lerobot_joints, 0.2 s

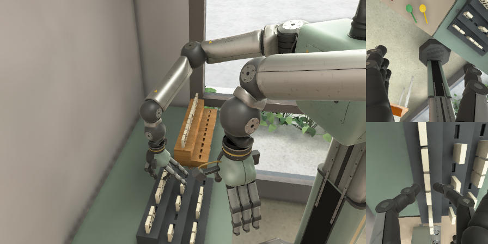R joints 76 36 -102 77 -69 -7 -20, 562 -259 940, -2 -1 -100, -87 49 1, 20, tips 0 -20 145, 23 102 129, 0 18 146, -23 101 130. L joints 135 30 -127 116 -64 29 -100, 478 165 1250, 0 0 -100, 0 -100 0, 126, tips 0 76 145, 23 -74 147, 0 -74 147, -23 -74 147. Torso joints 924. Base. Camera 712 567 1796, -24 -78 -58, -95 31 -2
{"right_j1.pos": 76.0, "right_j2.pos": 36.3, "right_j3.pos": -101.6, "right_j4.pos": 76.9, "right_j5.pos": -69.0, "right_j6.pos": -6.6, "right_j7.pos": -20.0, "right_grip.pos": 16, "right_thumb_x.pos": 0.0, "right_thumb_y.pos": -19.7, "right_thumb_z.pos": 144.6, "right_index_x.pos": 23.0, "right_index_y.pos": 102.1, "right_index_z.pos": 129.5, "right_middle_x.pos": 0.0, "right_middle_y.pos": 17.9, "right_middle_z.pos": 146.2, "right_ring_x.pos": -23.0, "right_ring_y.pos": 101.3, "right_ring_z.pos": 130.4, "left_j1.pos": 135.1, "left_j2.pos": 30.4, "left_j3.pos": -126.7, "left_j4.pos": 116.0, "left_j5.pos": -63.6, "left_j6.pos": 29.2, "left_j7.pos": -100.1, "left_grip.pos": 100, "left_thumb_x.pos": 0.0, "left_thumb_y.pos": 75.7, "left_thumb_z.pos": 144.9, "left_index_x.pos": 23.0, "left_index_y.pos": -74.1, "left_index_z.pos": 146.5, "left_middle_x.pos": 0.0, "left_middle_y.pos": -74.1, "left_middle_z.pos": 146.5, "left_ring_x.pos": -23.0, "left_ring_y.pos": -74.1, "left_ring_z.pos": 146.5, "t1.pos": 923.6, "forward.pos": 0.0, "left.pos": 0.0, "turn_left.pos": 0.0}

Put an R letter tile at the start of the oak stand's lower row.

{"right_j1.pos": 75.5, "right_j2.pos": 35.3, "right_j3.pos": -101.8, "right_j4.pos": 75.7, "right_j5.pos": -68.3, "right_j6.pos": -6.8, "right_j7.pos": -20.3, "right_grip.pos": 16, "right_thumb_x.pos": 0.0, "right_thumb_y.pos": -19.2, "right_thumb_z.pos": 144.5, "right_index_x.pos": 23.0, "right_index_y.pos": 101.2, "right_index_z.pos": 130.0, "right_middle_x.pos": 0.0, "right_middle_y.pos": 17.8, "right_middle_z.pos": 146.2, "right_ring_x.pos": -23.0, "right_ring_y.pos": 102.8, "right_ring_z.pos": 129.0, "left_j1.pos": 135.1, "left_j2.pos": 30.4, "left_j3.pos": -126.6, "left_j4.pos": 116.0, "left_j5.pos": -63.6, "left_j6.pos": 29.2, "left_j7.pos": -100.0, "left_grip.pos": 100, "left_thumb_x.pos": 0.0, "left_thumb_y.pos": 75.8, "left_thumb_z.pos": 144.9, "left_index_x.pos": 23.0, "left_index_y.pos": -74.1, "left_index_z.pos": 146.5, "left_middle_x.pos": 0.0, "left_middle_y.pos": -74.1, "left_middle_z.pos": 146.5, "left_ring_x.pos": -23.0, "left_ring_y.pos": -74.1, "left_ring_z.pos": 146.5, "t1.pos": 923.6, "forward.pos": 0.0, "left.pos": -0.1, "turn_left.pos": 0.0}
